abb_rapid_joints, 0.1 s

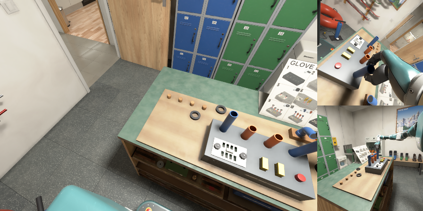R joints 67 61 -59 53 120 -99 -97, 526 -411 214, 0 15 -99, 0 99 15, 25, tips 15 26 124, 24 66 125, 7 66 125, -10 43 56, -22 42 51. Torso joints 809. Base. Camera 123 24 663, 56 25 -79, 40 -92 0
MoveAbsJ [67.3,61.5,-59.5,53.2,120.2,-99.2,-97.2], vmax, fine, tool0;
g_MoveTo 25.1;
Set_thumb [15.4,25.6,124.1];
Set_index [24.0,65.5,125.3];
Set_middle [6.5,65.8,125.3];
Set_ring [-10.5,42.9,56.2];
Set_little [-22.0,42.1,51.0];
Set_torso [808.6];
Set_base [0.0,0.0,0.0];

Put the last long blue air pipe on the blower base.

MoveAbsJ [66.9,62.3,-59.8,56.6,119.0,-97.3,-95.3], vmax, fine, tool0;
g_MoveTo 10.4;
Set_thumb [16.9,39.5,120.4];
Set_index [22.9,58.2,123.4];
Set_middle [6.1,60.0,123.1];
Set_ring [-10.7,43.2,56.1];
Set_little [-21.7,42.1,51.0];
